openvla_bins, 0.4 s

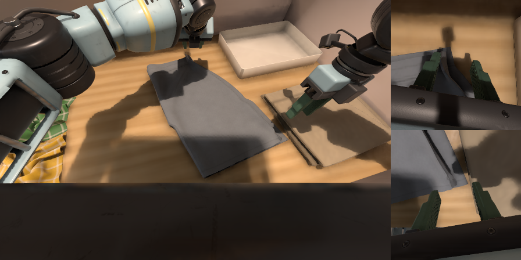R 268 -47 378, -15 54 83, 95 -17 28, 48. L -10 -312 540, -5 -12 99, 100 -4 5, 45. Base. Head 0 62. Camera 1214, 0 -47 -88

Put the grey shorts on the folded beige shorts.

123 110 124 133 154 161 131 127 143 100 117 144 163 116 128 128 128 128 128
